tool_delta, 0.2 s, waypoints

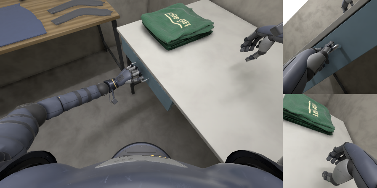R 399 324 364, 0 100 9, 1 -9 100, 30, tips 15 25 124, 21 69 125, 4 70 125, -12 70 121, -28 72 109. L -13 579 442, 74 55 40, -48 84 -25, 0, tips 64 -97 79, 23 -71 100, 5 -55 83, -12 -68 100, -32 -72 93. Base. Head 0 60. Camera 1251, 0 87 50, 100 0 0

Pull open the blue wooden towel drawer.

R501500499500500500500t500500500l500500500 L498511490501498500500t500501500i500503498m500500499r500503498l501507494 B500500500
